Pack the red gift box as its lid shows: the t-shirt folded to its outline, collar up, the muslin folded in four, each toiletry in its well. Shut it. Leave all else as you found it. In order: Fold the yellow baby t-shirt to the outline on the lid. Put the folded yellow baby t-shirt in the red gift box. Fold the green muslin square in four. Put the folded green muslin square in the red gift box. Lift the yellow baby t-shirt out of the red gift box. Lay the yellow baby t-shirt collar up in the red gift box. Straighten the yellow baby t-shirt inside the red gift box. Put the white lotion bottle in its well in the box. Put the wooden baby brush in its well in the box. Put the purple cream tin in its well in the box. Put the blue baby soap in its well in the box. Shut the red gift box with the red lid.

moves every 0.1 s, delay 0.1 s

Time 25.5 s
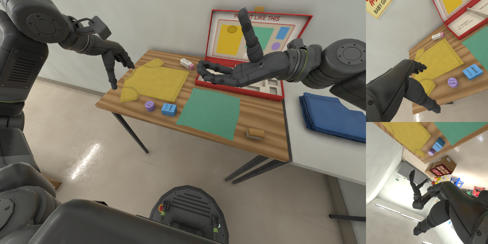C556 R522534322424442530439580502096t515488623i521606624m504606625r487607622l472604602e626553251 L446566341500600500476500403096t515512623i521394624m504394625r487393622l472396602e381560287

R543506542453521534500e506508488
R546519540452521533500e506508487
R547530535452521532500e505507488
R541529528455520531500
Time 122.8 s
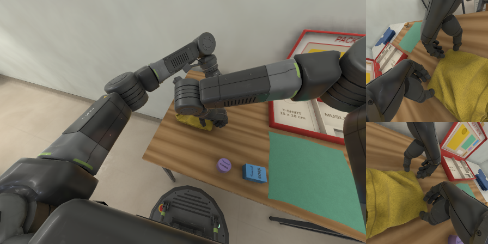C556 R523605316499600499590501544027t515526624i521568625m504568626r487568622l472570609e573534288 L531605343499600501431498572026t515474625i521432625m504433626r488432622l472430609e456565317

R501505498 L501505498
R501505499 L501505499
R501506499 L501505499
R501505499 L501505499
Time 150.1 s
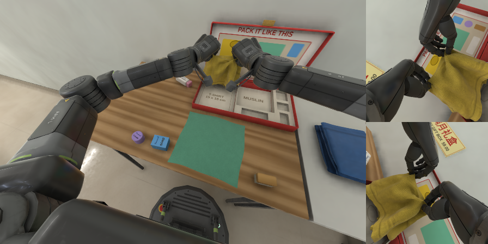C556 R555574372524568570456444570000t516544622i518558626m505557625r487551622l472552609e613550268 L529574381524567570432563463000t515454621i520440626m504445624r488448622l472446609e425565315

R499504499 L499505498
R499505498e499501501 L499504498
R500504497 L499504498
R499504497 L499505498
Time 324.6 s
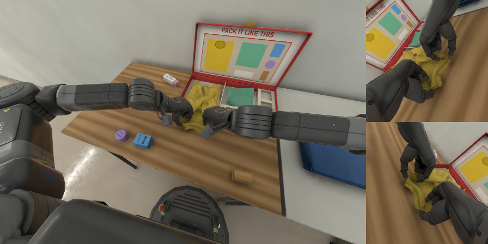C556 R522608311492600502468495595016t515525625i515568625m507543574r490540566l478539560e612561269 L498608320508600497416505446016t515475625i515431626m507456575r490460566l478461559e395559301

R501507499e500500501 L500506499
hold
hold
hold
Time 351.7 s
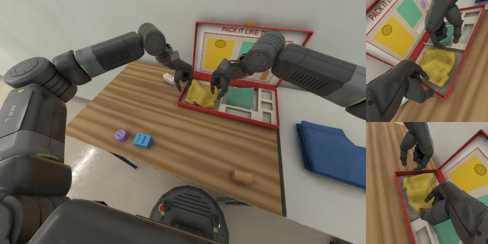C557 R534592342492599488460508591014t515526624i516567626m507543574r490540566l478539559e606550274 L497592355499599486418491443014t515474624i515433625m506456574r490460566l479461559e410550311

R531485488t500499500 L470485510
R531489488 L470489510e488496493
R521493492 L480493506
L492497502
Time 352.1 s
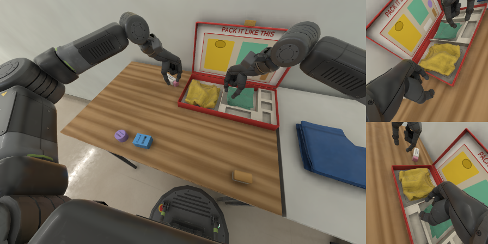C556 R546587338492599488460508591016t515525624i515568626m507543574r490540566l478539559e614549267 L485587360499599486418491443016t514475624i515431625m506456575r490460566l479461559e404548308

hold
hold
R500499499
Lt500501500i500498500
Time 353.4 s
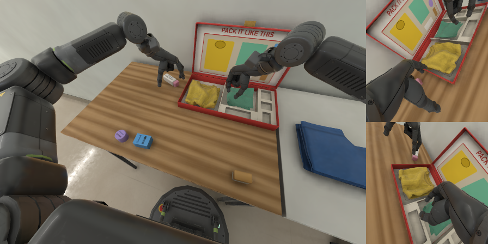C556 R547587338492599488460508591016t515525624i515568626m507543574r490540566l478539559e615549266 L485587360498599486418491443096t515511623i524394624m506398625r490460566l479461559e404548307

Rt500498501i500503501m499500502
Rt500489502i501513502m499499513 Lm500499500
Rt500476501i504525501m498514536
Rt500470499i507531498m499546547
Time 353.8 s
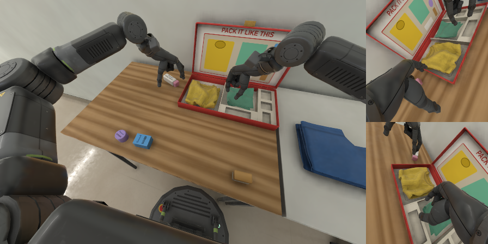C556 R547587338492599488460508591026t515519626i515577627m506542582r490540566l478539559e615549266 L485587360498599486418491443096t516512623i524394624m506394625r490460566l479461559e404548307

Rt500474497i505522497m500561535
Rt500484497i505513497m502542516
Rm502523501
Rm501510499
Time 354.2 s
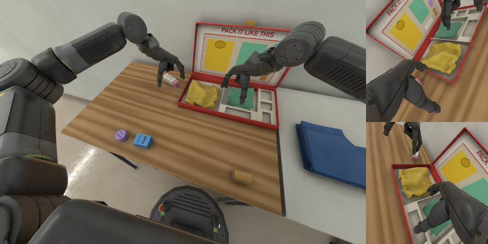C556 R547587338492599488460508591096t515489623i522604625m506598626r490540566l478539559e615549266 L485587360498599486418491443096t515512623i524394624m506394625r490460566l479461559e404548307

Ri501501500m500507499
hold
hold
hold
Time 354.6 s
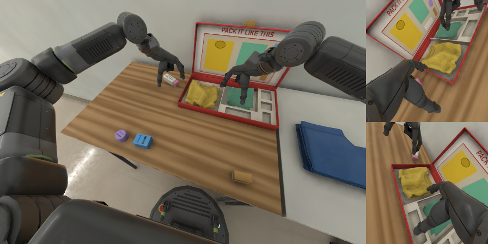C556 R547587338492599488460508591096t515488623i524606624m506606625r490540566l478539559e615549266 L485587360498599486418491443096t515512623i524394624m506394625r490460566l479461559e404548307

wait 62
R501499494501495500500t500501500m500499500 L500499501t500499501i500502501m500502500
R502499488502490500500 L499499504
R503499485502488500500t500506502i500496502m500496501l501500500 L499499505501499500500
R503498484502487500500t500502501i500497501m500498501 L498499506501498500500t500498500i500501500m500501500
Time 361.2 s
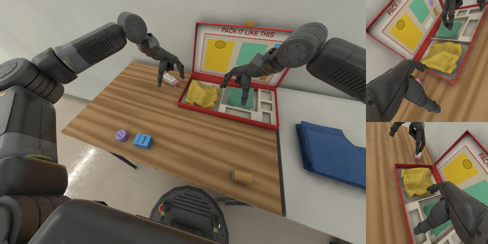C556 R547587336493599489454507589096t515489623i524606624m506606625r490540566l478539559e616549264 L484587361498599486418491443096t515512623i524396625m506395625r490460566l479461559e404548308

R503498484502486500500m500498500 L498499507502498500500t500499500m500501500
R503499483502485500500i500500499m500499500 L498499507502498500500t500499500i500501500m500502500
R503499482502484499500t500505501e507502491 L498499507i500498499
R504499481503484499500t500502501m500498500e507501491 L498499507501498500500t500498501i500498499m500502500
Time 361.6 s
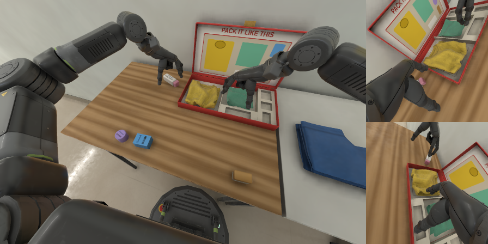C556 R548587330495599490438505578096t515491624i523601626m506603625r490540566l479539559e619551260 L484587364499599488420492441096t515510623i523401626m506396625r490460566l479461559e404548308

R503498481503483500500t500504501i500503499e507502490 L498499508502498500500
R503499480502483500500t500509502i500501500m500495500r500501498l500500499 L498499508502498500500t500497501m500502500
R503498480502482500500t500500499i500501499m500498500r500500501l500500501 L498499508502498500500t500496501i500494498
R504500479502482500500t500504501i500501500m500497500r500500499l500499500 L497500508t500490502i500498499m500504500r500500499l500500499
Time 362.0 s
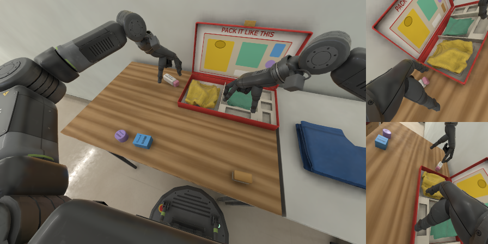C556 R549587322498600493421502561088t515496625i523598627m506600625r490540566l479539559e622552256 L483587368499599490421493439092t515508624i523403627m506398625r490460566l479461559e405548308

R504499479503482500500t500495499i500504499m500499500r500500501l500500501 L497499509502498500500t500499500i501498499m500502500r500500501l500500501
R504499478503481500500t500500499i500498499m500498500 L498499509502498500500t500500499m500503500
R504499477502481499500t500503500i500498500m500497500 L498499509502498500500i501496498r500500501
R504498478502481499500t500497499i500501499m500498500 L497499510502498500500t500499499i500496498m500502500
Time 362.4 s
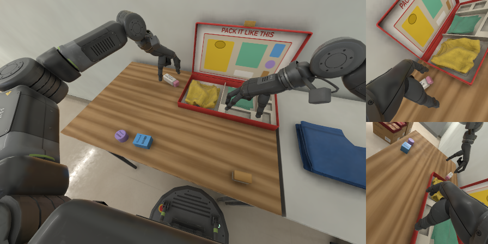C556 R551587314499600497408500538088t515496625i523600626m506598626r490540566l479539560e625554252 L482587372499600492423494436085t515503625i523405627m506401625r490460566l478461560e406549309

R502499478502480500500t500500499i501498499 L497499510502497500500i500496498
R500500478501480500500t500502500i500498500m500498500 L497500510502497500500t499498500i500496498m500502500
R499502479501480500500t501515502i500493502m500493500r500500497l500500498 L497500509502498500500t500492501i500495499m500504500r500500499l501500499
R498502479500480500500t500502500i500497500m500497500r500499500l501500500e499501502 L497499509502498500500t500498500i500493498m500502500
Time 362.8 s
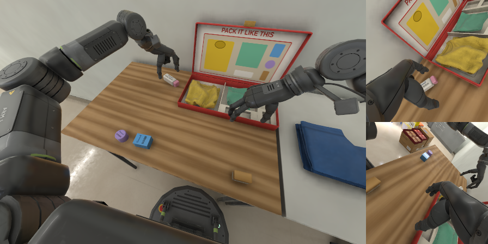C556 R552587305500600500401500511083t515498625i524597625m506595625r490540566l478539560e626556250 L481588377500600494425496434083t515502624i523405627m506403625r490460566l478461560e407549310

R497502479500480500500t500502500i500497500r500499500 L498498509502498500500t500499500i500499498m500502500
R496502479500480500500t500507500i500495500m500497500r500500498l500500498 L498498510502498500500i500504499
R496502479500480500500t500499499i500500499m500499500r500501501l500500501 L497499510502498500500t500492501i500499500m500505500
R496503479499479499500i500501500m500498500l500500501 L497500510502498500500t500498500i501497499m500502500r500500501
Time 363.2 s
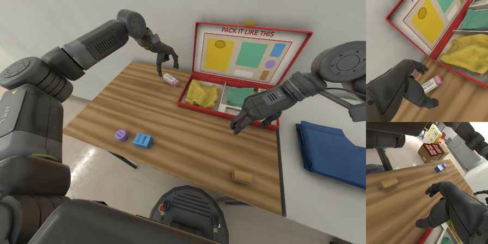C556 R551588297500600501402500482073t515504626i523592626m506591626r490540565l479539559e626557250 L480587381500600497427498432079t515500625i523404626m506406625r490460566l479461559e409549310

R497502480499480499500t500507499i500496500m500494499r500501500l501500500 L497499509502498500500i500502499m500502500e504497502
R497502480500480500500t500501500i500497500m500499500r500500501l500500501 L498499509502498500500t500501499i500508499m500501500
R497502480500481500500t500505500m500497500r500500499l500500499 L499501508501498500500
R497503479500481500500t500497499i500502499m500501500r500500501l500500501 L500505506t500497500i500495499m500503500
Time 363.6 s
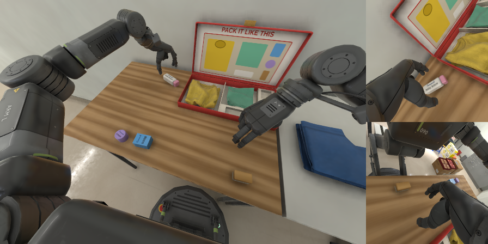C556 R550589289500600500411500455064t515509625i523589626m506586625r490541565l479539559e624559253 L478588385500600499429499429074t515497625i523407626m506409625r490460566l479461559e410548311

R497502480500481500500t500499500i500501500m500499500e495500507 L500507506t500485500i500501501m500508500r500500498l500500499
R497502481500482500500t500504500i500497500m500496500r500500499l500500499e495499507 L501507505t500498500i500505500m500503500r500500499l500500501
R496502482500482500500t500501500i500499500m500499500r500499500l500499500 L502506505i500504500
R497502482500482500500t500505500i500498500m500498500r500500499l500500499 L502506504t500505500i500502499m500499500r500500501l500500501
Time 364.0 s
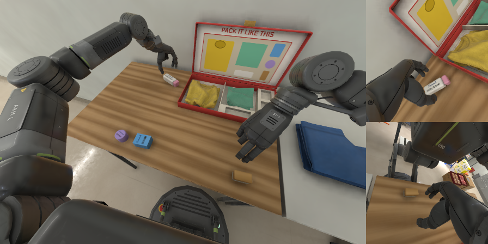C556 R548590281500600500426500432065t515508625i523589626m506586625r490541566l479539560e623559255 L479591388500600499430499429061t515488625i523408626m506415625r490460565l479461559e412550312

R497503482500483500500t500499500i500499500m500501500r500500501l500500501 L501506504i500503500
R497504483500484500500t500502500m500498500 L501506504t500494500i500502500m500503500r500499500l500500499
R497507484499484500500t500508499i500496500m500495499r500500499l501500499 L501506504t500499500i500502500m500501500r500500501
R498509485500485500500t500501500i500496500m500498500r499500500l501500500 L502506504t500499500r499500500
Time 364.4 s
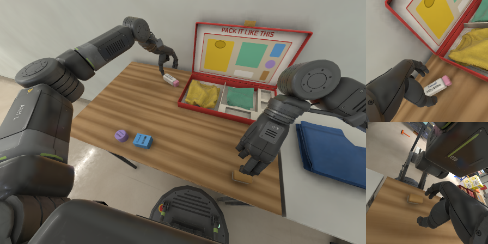C556 R547592274500600500445500416060t515510625i523587626m506585625r490540566l478539560e620561258 L479594391500600499430499429063t515492625i523412626m506414625r490460566l479461560e414551313

R498510485500485499500t500503500i500498500m500498500 L502505504t500495500i500504500m500503500r500500499
R498509486500486500500t500497500i500498500r500500501l500500501 L501504504t500499500i500502500m500501500r500500499l500500501
R498508487500487500500i500498500e495503506 L501504503t500498500m500501500
R498508489500489500500 L501504502t500502500i500502500r500500501
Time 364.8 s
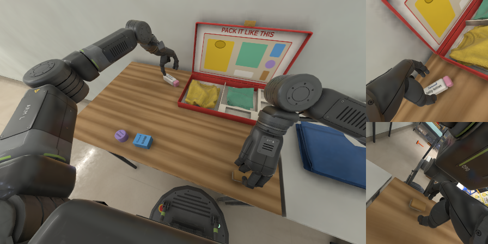C556 R546596269500600500464500407054t515514624i523584626m506581625r490540566l479539560e618564261 L480596393500600499430499429057t515488625i523415626m506417625r490460565l479461559e416552314

R499504493500493500500 L501502501
hold
R500499498
hold
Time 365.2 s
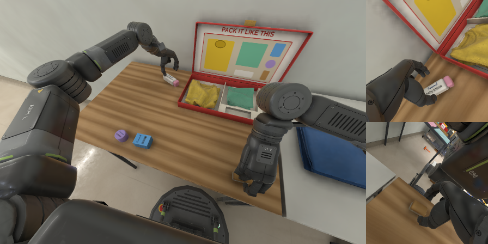C556 R546598266500600500475500403054t515512624i523582626m506581625r490540566l479539560e617564262 L480598394500600499430499429057t515489625i523417626m506417625r490460566l478461560e417553314

hold
R500504499t500503500i500499500m500499500 L500503499t500498500i500501500m500501500l500500499
R499509499t500507500i500497500m500497500r500500498l500500498 L500508499501500500500t500493500i500503500m500503500r500500498l501500498
R499513499t500501500i500499500m501500500r499500500l500500499 L500513498t500499500i501500500m500501500r500500499l501500500
R499513500t500504500i500497500m500497500r500500499 L499514498t500495500i500503500m500503500r500500499l500500499
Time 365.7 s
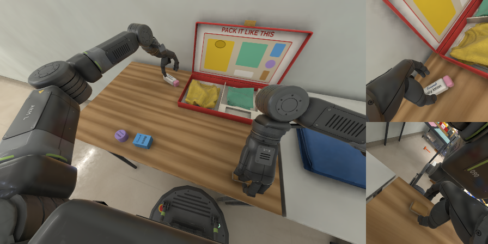C556 R545600265500600500475500403051t515515624i523581626m506580625r490540566l479539560e617565262 L480600394500600500430500429055t515487625i523418626m506418625r490460566l478461559e417554314

R499514499t500499500m500498500r500500501l500500501 L500514498t500501500i500502500r500500501l500500501
R500514499t500503500m500498500 L500513499t500497500
R500513499t499500500i500498500m500499500 L501512499t499500500i500502500m500502500
R500511499t500503500m500499500 L500511499t500497500
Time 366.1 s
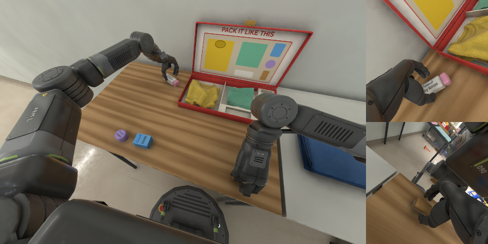C556 R545606266500600500475500403046t515517624i523578626m506578625r490540566l478539559e617569261 L480606393500600500430500429050t515485625i523420626m506420625r490460566l479461559e417557314

Rt500499500 L500506498t500501500
hold
R500499499t500499500 Lt500501500
Rt500503500i500497500m500498500 Lt500497500i500503500m500503500
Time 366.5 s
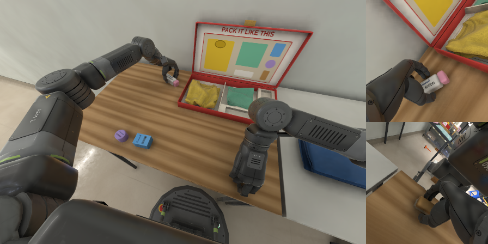C556 R545609265500600500474500403045t515517624i523577626m506577625r490540566l478539560e616571260 L480609393500600500430500429048t515484625i523421626m506422625r490460566l479461560e417559314

Rt500503500i500498500m500499500 Li500502500m500502500
Rt500507499i500496499m500497499r500500498l501500498 Lt500492499i500504499m500504499r500500498l500499498
Rt500501500i500499500m500499500r500501500l501500500 Lt500499500i500501500m500501500r500501500l501500500
Rt500504500i500497500m500498500r500500499l501500499 Lt500496500i500503500m500503500r500500499l500500499
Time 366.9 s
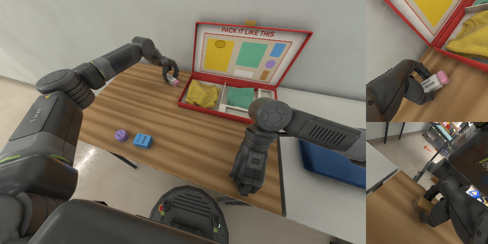C556 R545609266500600500474500403038t515522624i523574625m506575625r490540565l479539559e616571260 L480609393500600500430500429039t515479624i523425625m506425625r490460565l479461559e417559314

Rt500500501i500499501r500500501l500500501 Lt501492499i500505500m500504500r500500497l500500498
Rm500500501 Lt501489498i500506499m500506499r500500497l501500497
Rt500505499i500497499m500497500r499500500l500501500 Lt501490498i500506499m500506499r500500497l501499497
Rt500502499i500496499m500498500r500500501l500500501 Lt499502500i500501500m501500500r500500503l500500503
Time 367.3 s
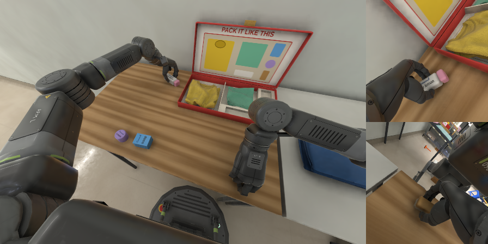C556 R545609266500600500474500403036t515522625i523572626m506574625r490540566l479539559e616571260 L480609393500600500430500429031t516474624i524428625m506428625r490460563l479461557e417559314

Rt500505500i500494500m500495500 Lt500498500i500502500m500501500r500499502l500500502
Rm500495500l500499500 Lt500492498i499504499m500503499r500499499l500500499
Ri500496500 Lt501489498m500504499r500500497
Rt500498500i500501500m500495500 Li499505499m500505499r500500497
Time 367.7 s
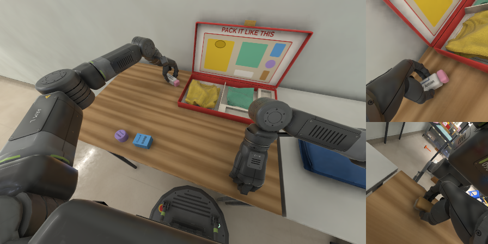C556 R545609266500600500474500403028t515526625i523568626m506569625r490540566l478539560e616571260 L480609393500600500430500429030t515474624i523429625m506429625r490459563l479460557e417559314

Rt500505499i500497499m500499499r500500499 Lr500500497l501499498
Rt501510498i500495499m500498499r500500497l501501498 Ll501499498
Rt501515496i499493498m500497498 Lr500500497l500499498
Rt501512497m500495499r500500497l501501497 Lr500499497l500500498
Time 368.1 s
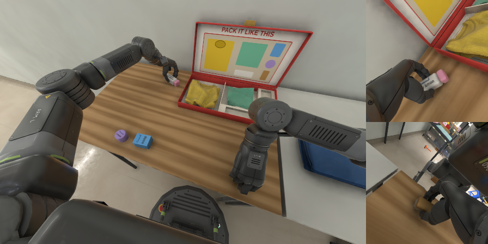C556 R545609266500600500474500403027t515526625i524567626m506568625r490540565l479539558e616571260 L480609393500600500430500429029t516474624i523429625m506429625r490459560l479459554e417559314

Rt501512497i499492498m500494498r500500497
Rr500500497l500500498 Ll500499498
Rr500500497l500500498 Lr499499498
hold
Rr500500497l500501498
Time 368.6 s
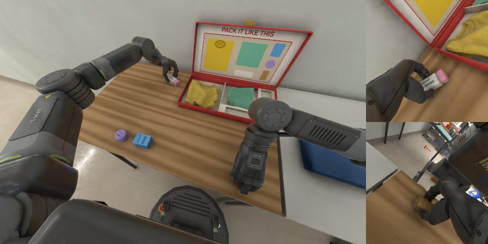C556 R545609266500600500474500403026t515527624i524567625m507568625r490540561l479540555e616571260 L480609393500600500430500429029t516474624i523429625m506429625r490458557l478458551e417559314

R500494499 L500496499
R500485500500502499500r500501497l500501498 L500492499
R501479502500505499500 L501487499e501492501
R504480505501508500500 L501485499
